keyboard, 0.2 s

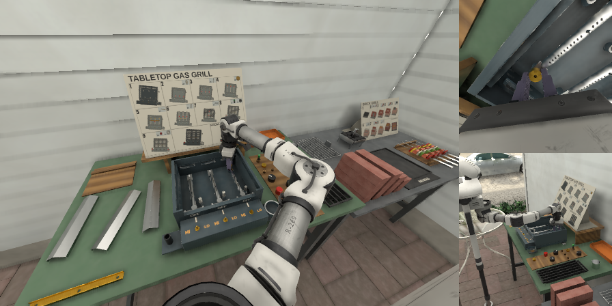R 1 513 562, 0 100 0, -22 0 -98, 24. Base. Head -19 38. Camera 1444, 0 62 79, 100 0 0

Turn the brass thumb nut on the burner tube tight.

> z12
